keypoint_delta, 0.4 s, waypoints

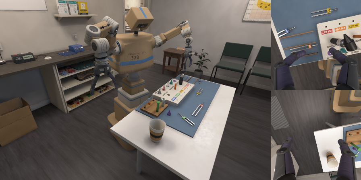R -166 383 694, 0 100 0, 78 0 62, 126, tips 0 -74 146, 0 74 147. L 498 449 1259, 11 98 -17, -73 -4 -68, 65, tips 0 47 146, 0 -35 136. Base. Camera 634, 1 49 87, 100 -2 0

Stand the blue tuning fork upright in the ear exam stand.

R500500500 L538512500524501520479499479t500484485i500517494 B501499500
